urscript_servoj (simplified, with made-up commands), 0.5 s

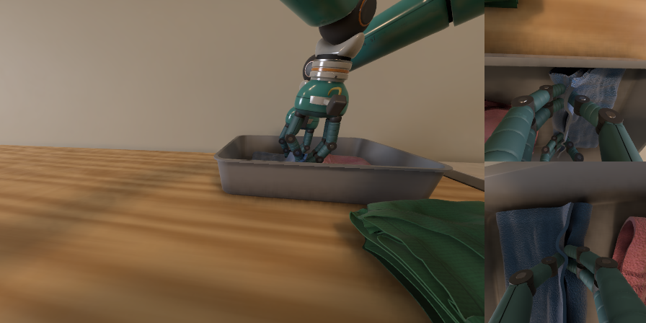R joints 114 58 -102 69 -75 55 -39, 685 -243 46, 27 9 -96, -29 -94 -18, 0, tips 0 -9 147, 12 7 148, -12 7 149. L joints 134 -1 -104 46 -66 74 143, 515 -197 83, 18 6 -98, 29 95 11, 0, tips 0 10 147, 12 -8 148, -12 -7 148. Torso joints 407. Base. Head -9 17. Camera 191 -14 181, 94 -14 -30, -15 -99 0
right: servoj([1.9876, 1.0195, -1.7813, 1.2087, -1.3170, 0.9589, -0.6754])
right: rq_move(255)
right: set_thumb([0.000, -0.009, 0.147])
right: set_index([0.012, 0.007, 0.148])
right: set_middle([-0.012, 0.007, 0.149])
left: servoj([2.3367, -0.0227, -1.8192, 0.8011, -1.1601, 1.3002, 2.4959])
left: rq_move(254)
left: set_thumb([0.000, 0.010, 0.147])
left: set_index([0.012, -0.008, 0.148])
left: set_middle([-0.012, -0.007, 0.148])
set_torso([0.407])
set_base([0.000, 0.000, 0.0000])
set_head([-0.1485, 0.3016])

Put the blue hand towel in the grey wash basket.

right: servoj([2.0041, 1.0261, -1.7890, 1.2108, -1.3009, 0.9638, -0.6821])
right: rq_move(254)
right: set_thumb([0.000, 0.009, 0.138])
right: set_index([0.012, -0.008, 0.141])
right: set_middle([-0.012, -0.008, 0.142])
left: servoj([2.3380, -0.0304, -1.8263, 0.8001, -1.1665, 1.2983, 2.5032])
left: rq_move(255)
left: set_thumb([0.000, -0.008, 0.139])
left: set_index([0.012, 0.006, 0.142])
left: set_middle([-0.012, 0.006, 0.142])
set_head([-0.1475, 0.3030])
